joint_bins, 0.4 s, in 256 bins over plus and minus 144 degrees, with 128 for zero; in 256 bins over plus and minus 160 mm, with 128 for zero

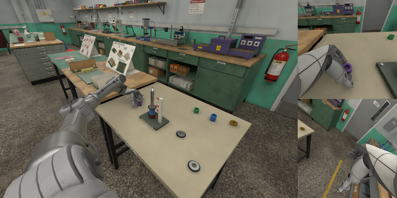R joints 70 77 -28 103 -101 96 -142, 577 -310 1108, 0 0 -100, 100 0 0, 104, tips 9 -10 133, 25 112 135, 7 113 135, -11 113 131. L joints 18 70 -2 58 102 -61 -6, 589 714 773, 14 -51 -85, -96 -27 0, 26, tips 15 -21 122, 17 -80 124, 7 -47 80, -10 -44 71. Torso joints 589. Base. Head 49 32. Camera 113 69 1310, 56 64 -53, 75 -66 0

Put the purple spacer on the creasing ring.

128 128 128 128 128 128 128 255 128 128 128 128 128 128 128 128 128 128 128 128 128 128 128 128 128 128 128 40 129 122 128 129 134 128 128 128 128 128 128 128 128 128 128 128 128 128
